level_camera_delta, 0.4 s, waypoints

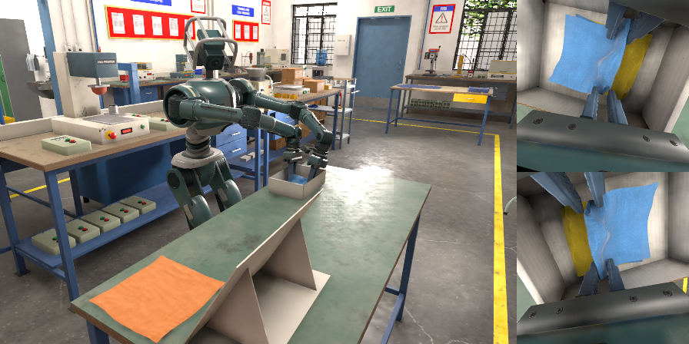R 167 583 1589, -1 98 -19, -54 -17 -83, 17. L 249 582 1534, -25 97 -4, 52 17 84, 17. Base. Camera 621, 0 33 94, 100 -1 0

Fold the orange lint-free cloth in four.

R506470510509500495508 L506470510509501495503 B500500500
